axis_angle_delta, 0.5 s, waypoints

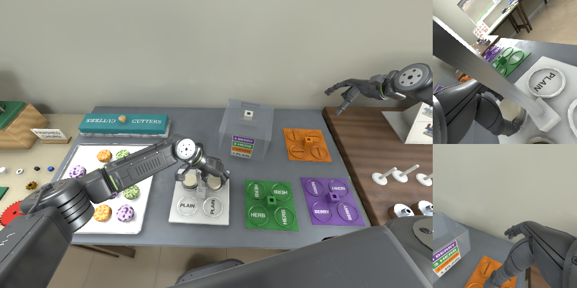R 501 -509 237, 14 45 -88, 95 -30 0, 81, tips 13 -11 103, 20 89 104, 5 90 105, -8 33 56, -18 33 50. L 416 -83 37, 0 0 -100, 34 94 0, 49, tips 13 -9 104, 20 -70 106, 5 -70 105, -9 -34 51, -18 -33 46. Base. Camera 125 -21 655, 58 -14 -80, -24 -97 0

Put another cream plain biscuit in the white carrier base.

right position: 0.0 0.0 0.0; thumb: 0.0 0.0 0.0; index: 0.0 0.0 0.0; ring: 0.0 0.0 -0.1; little: 0.0 0.0 0.0
left position: 2.1 6.1 5.3; rotation: -0.02 -0.17 0.98 5.4; gripper: 7.4; thumb: 0.0 1.2 0.0; index: 0.0 -1.3 0.0; middle: 0.0 -1.3 0.0; ring: 0.0 0.1 0.4; little: 0.0 0.0 0.1
base: 0.0 0.0 0.0
